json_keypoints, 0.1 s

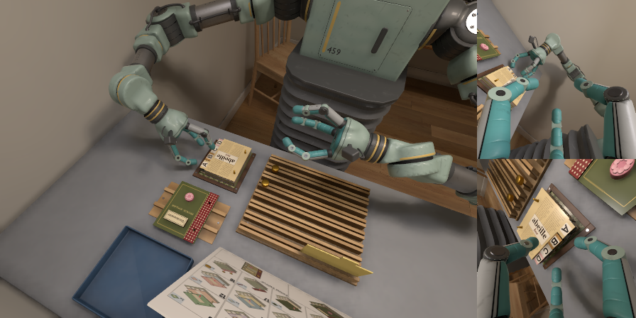R 444 -281 51, -18 62 -76, 21 -73 -64, 65, tips 0 -41 147, 35 20 147, -35 20 147. L 383 -47 216, 6 -100 -2, 0 -2 100, 65, tips 0 40 147, 35 -20 147, -35 -20 147. Base. Camera 770 4 588, -53 -26 -81, -47 88 2
{"right": {"points": [465.5, -355.0, 142.4, 434.8, -249.5, 78.1, 452.7, -312.0, 23.3], "thumb": [0.0, -40.6, 146.7], "index": [35.0, 20.3, 146.8], "middle": [-35.0, 20.5, 147.0]}, "left": {"points": [375.5, 72.4, 218.7, 383.3, -48.2, 258.5, 383.1, -46.4, 173.9], "thumb": [0.0, 40.1, 146.5], "index": [35.1, -20.4, 146.8], "middle": [-34.9, -19.9, 146.7]}, "base": [0.0, 0.0, 0.000]}

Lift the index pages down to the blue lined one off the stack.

{"right": {"points": [464.6, -342.7, 131.9, 433.9, -237.2, 67.6, 451.9, -299.8, 12.7], "thumb": [0.0, -40.5, 146.7], "index": [35.4, 19.8, 147.0], "middle": [-35.4, 20.6, 147.0]}, "left": {"points": [375.6, 72.6, 218.5, 383.4, -48.0, 258.7, 383.3, -46.3, 173.5], "thumb": [0.0, 40.2, 146.5], "index": [34.5, -20.8, 146.8], "middle": [-35.0, -20.1, 146.6]}}
